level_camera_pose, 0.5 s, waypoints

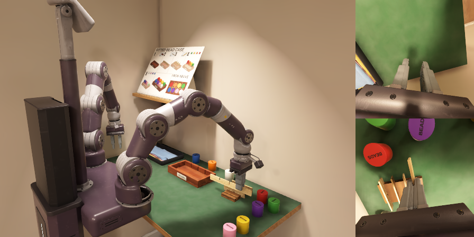R 258 542 997, -1 100 0, -71 -1 -70, 3. L -348 511 1409, 4 100 0, -99 4 -16, 27. Base. Camera 613, 0 24 97, 100 0 0
R565636499499600500429499430003 L413628602504600500401504484027 B500500500

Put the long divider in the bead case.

R533632537500600499424499435000
